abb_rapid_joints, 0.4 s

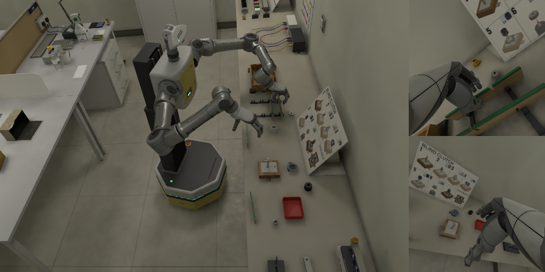R joints 57 89 -25 104 -95 85 -149, 560 -381 341, 0 0 -100, 100 0 0, 104, tips 9 -10 133, 25 112 135, 7 113 135, -11 113 131. L joints 64 52 -61 106 -141 84 -100, 649 172 56, 7 2 -100, -97 -24 -8, 26, tips 15 -30 134, 26 -72 135, 7 -73 135, -11 -43 71. Torso joints 655. Base. Camera 809 -1428 1445, -28 63 -72, 95 30 -11
T_ROB_R: MoveAbsJ [57.5,88.8,-24.9,103.8,-95.2,84.8,-149.2], vmax, fine, tool0;
T_ROB_R: g_MoveTo 103.7;
T_ROB_R: Set_thumb [8.8,-9.9,133.1];
T_ROB_R: Set_index [24.9,112.2,134.9];
T_ROB_R: Set_middle [6.5,112.7,135.3];
T_ROB_R: Set_ring [-11.4,113.1,131.3];
T_ROB_L: MoveAbsJ [63.9,52.5,-61.2,105.9,-140.6,83.7,-100.5], vmax, fine, tool0;
T_ROB_L: g_MoveTo 25.8;
T_ROB_L: Set_thumb [15.2,-30.4,134.3];
T_ROB_L: Set_index [25.7,-71.9,135.5];
T_ROB_L: Set_middle [6.6,-72.8,135.3];
T_ROB_L: Set_ring [-11.4,-43.4,71.2];
Set_torso [655.0];
Set_base [0.0,0.0,0.0];

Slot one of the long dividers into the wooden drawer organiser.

T_ROB_L: MoveAbsJ [62.2,51.7,-60.8,105.6,-142.3,83.2,-100.5], vmax, fine, tool0;
T_ROB_L: g_MoveTo 14.6;
T_ROB_L: Set_thumb [15.7,-34.9,133.1];
T_ROB_L: Set_index [25.7,-66.1,134.5];
T_ROB_L: Set_middle [6.6,-67.9,134.4];
T_ROB_L: Set_ring [-10.4,-43.4,71.2];
